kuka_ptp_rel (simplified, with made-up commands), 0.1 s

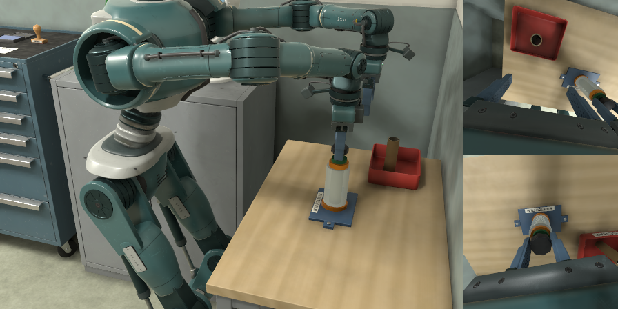R joints 101 10 -108 80 -76 76 59, 486 -4 957, -1 0 -100, -13 99 0, 38. L joints 90 37 -84 84 -90 96 -133, 528 196 1010, 0 0 -100, 0 -100 0, 110. Torso joints 405. Base. Camera 587 -1078 1469, -29 85 -44, 95 32 0

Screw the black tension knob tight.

R: PTP_REL {A1 0.51, A2 -0.08, A3 -0.71, A4 0.18, A5 0.56, A6 -0.63, A7 12.76}
R: GRIP(28.3)
